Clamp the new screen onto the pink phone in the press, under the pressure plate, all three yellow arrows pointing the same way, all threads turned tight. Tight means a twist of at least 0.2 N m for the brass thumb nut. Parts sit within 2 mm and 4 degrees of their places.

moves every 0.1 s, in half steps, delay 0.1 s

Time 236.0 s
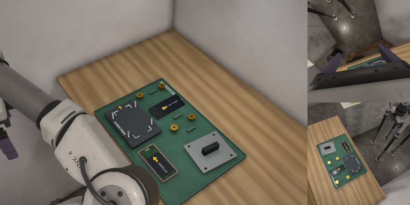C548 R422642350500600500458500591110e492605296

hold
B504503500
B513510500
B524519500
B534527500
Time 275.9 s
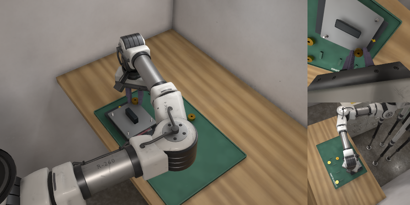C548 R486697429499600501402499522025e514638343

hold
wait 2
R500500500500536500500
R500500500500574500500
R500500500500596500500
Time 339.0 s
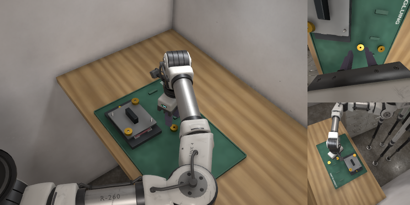C548 R517695406500600501552499585035e520640316

R503522503
hold
R500502500500500500500
hold
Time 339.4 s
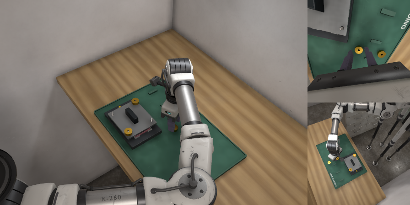C548 R519700407500600501545499589035e520643316

hold
R500508500
R500516500
R500522500
R500520500
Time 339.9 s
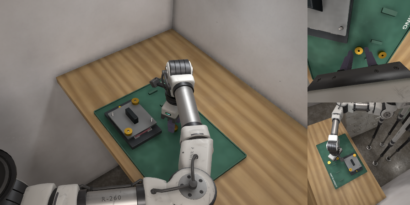C548 R519702407500600501545500589035e520644316

R500514500
R500508500500502500500
hold
hold
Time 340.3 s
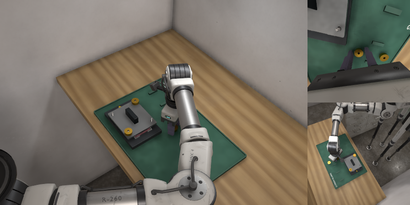C548 R519705407500600501546500589035e520646316

R500500500500500500484
hold
hold
hold
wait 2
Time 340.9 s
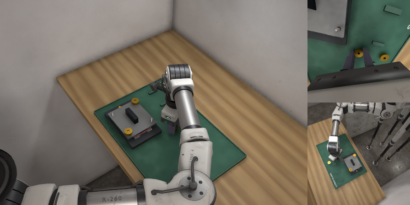C548 R519705407500600501546500589025e520646316

hold
R500500500500500500494
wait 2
R500490500
R499478499500496500500
R494456500500482500500
R487440502500466500500
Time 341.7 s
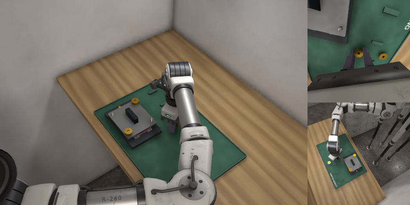C548 R518702407499600501544500590024e520644316

R479444505500444500500
R473462505500426500500
R470482505500416500500
R470494505500412500500e499504510
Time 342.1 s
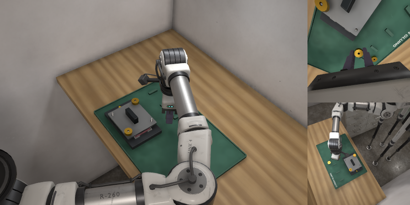C548 R514692408500600501499499600024e520639317

R470500505500412500500e500510506
R470500505500412500500e500508506
R469500506500412500500
R468502505499414501500
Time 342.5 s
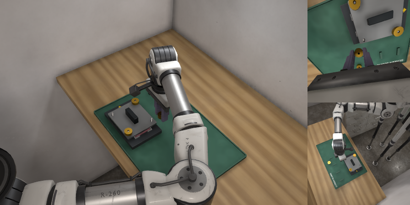C548 R507692409500600501438499579024e520640318

R470500505499416501500
R475500503500424500500
R482500502500446500500
R489502503500468500500
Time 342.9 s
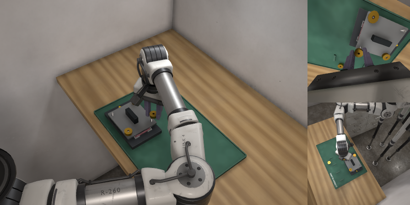C548 R501692410500600501405499532024e520640321

R496506502500484500500
R497508500
R499506499
hold
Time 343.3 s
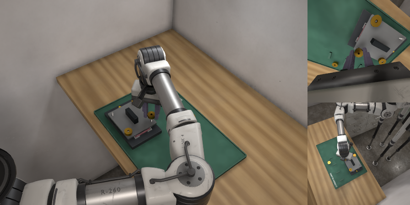C548 R500693410500600501402499521024e520641321

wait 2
R501502501
R501504501
R500506500
R500506500
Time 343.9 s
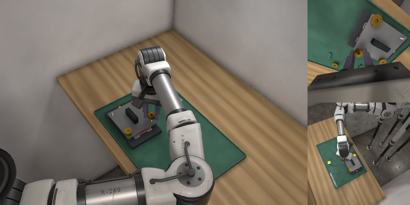C548 R500694410500600501402499522024e520641321

R500504500
R500504500
hold
hold
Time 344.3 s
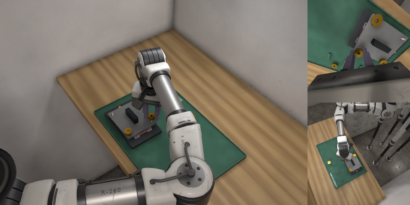C548 R500695410500600501402499522024e520641321

hold
R500504500
R500510500
R500510500
R500506500500506500500
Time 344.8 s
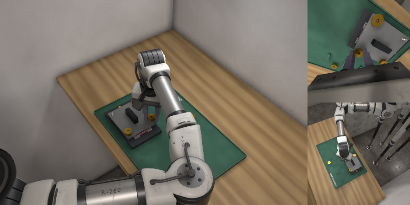C548 R500696410500600501402499522024e520642321

R500502500501540501500
R500502500501578501500e501506496
R500502500500600500500
R500502500500608500500
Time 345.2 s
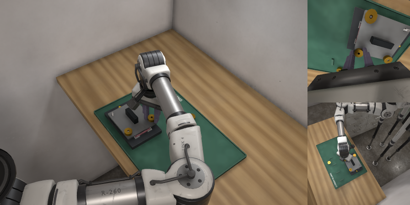C548 R500697410500600501413499549024e520643321

R500502500500612500500e501504499
R500502500500612500500
R500502500500612500500
R500502500500612500500
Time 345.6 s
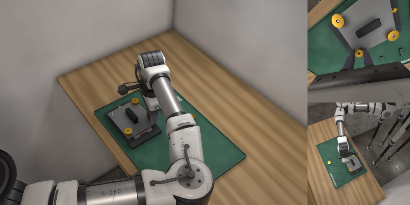C548 R500697410500600501476499597024e520643321

R500502500500612500500
R500502500500612500500e501504499
R501502499500612500500
R501502499500612500500
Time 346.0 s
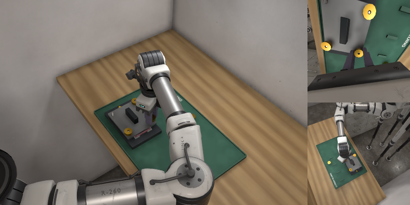C548 R500697410500600501556499583024e520642321

R501502499500612500500
R500502500500612500500
R500502500500612500500e501504501
R500502500500612500500
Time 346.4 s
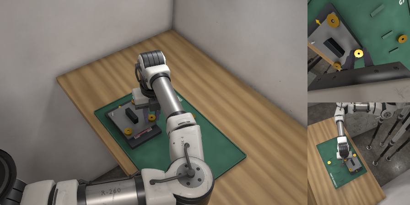C548 R500697410500600501599500515024e520642321

R499502499500612500500
R499502499500612500500
R499502499500612500500
R499502499500612500500e501506501
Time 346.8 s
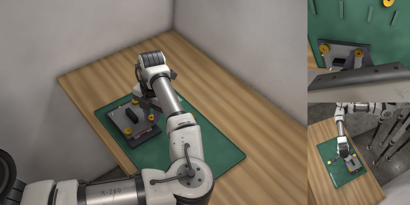C548 R500697410500600501578501437024e520642321

R500502500499612501500
R500502500499612501500
R500502500500612500500
R500502500500612500500
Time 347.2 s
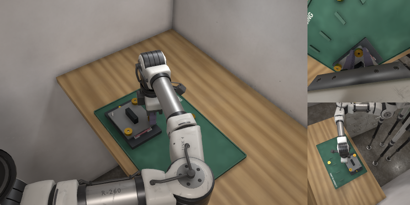C548 R500697410499600501506501400024e520642321

R500502500500608500500
R500502500500596500510
R499502501500560500507
R499502501500524500500
